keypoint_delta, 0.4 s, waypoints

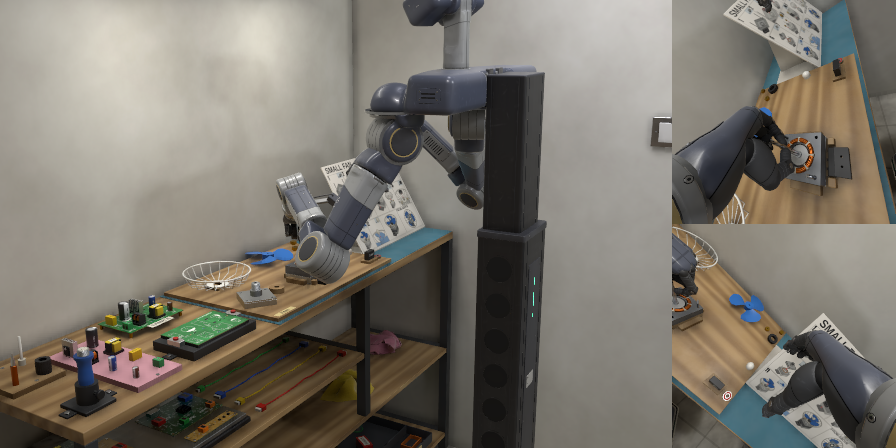R 87 435 2171, -1 100 -1, -94 0 34, 93, tips 15 -7 124, 21 101 125, 4 101 125, -12 101 122, -27 99 105. L -94 562 1950, 1 100 8, -4 8 -100, 0, tips 18 -35 107, 19 -53 108, 6 -45 63, -10 -43 56, -22 -42 51. Base. Camera 1476, 0 24 97, 100 2 0

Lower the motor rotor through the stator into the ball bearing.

R500500500496500502504500498t500500500i500500500m500500500r500500500l500502499 L500499500500501496500500505t500504500i499496499r500501500l500500500 B500500500
